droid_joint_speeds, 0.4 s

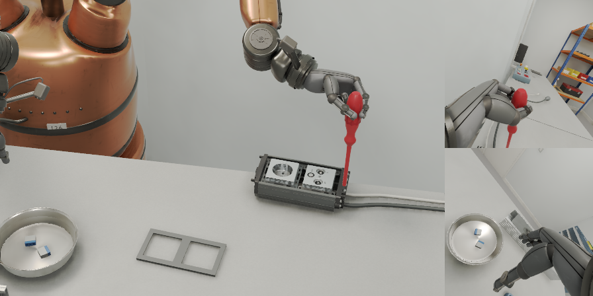R joints -34 57 -3 73 -55 39 67, 595 113 142, 0 0 -100, 100 0 0, 81, tips 13 -10 103, 18 89 104, 3 90 105, -11 90 102. L joints 87 35 54 98 30 -52 18, 430 712 226, 83 44 -33, 46 -89 -1, 0, tips 20 -30 103, 17 -47 104, 5 -38 52, -9 -36 47. Torso joints 20. Camera 1452 640 987, -76 -12 -64, -16 99 0

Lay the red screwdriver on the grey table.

[0.00, 0.00, 0.00, 0.00, 0.00, 0.00, 0.00, 0.00, 0.000, 0.000, 0.000, 0.000, 0.000, 0.000, 0.000, 0.000, 0.000, 0.000, 0.000, 0.000, -0.11, -0.03, -0.08, -0.08, 0.23, 0.05, -0.28, 1.00, 0.003, -0.001, 0.000, 0.000, 0.000, 0.000, 0.000, 0.000, 0.000, 0.000, 0.000, 0.000, 0.000]
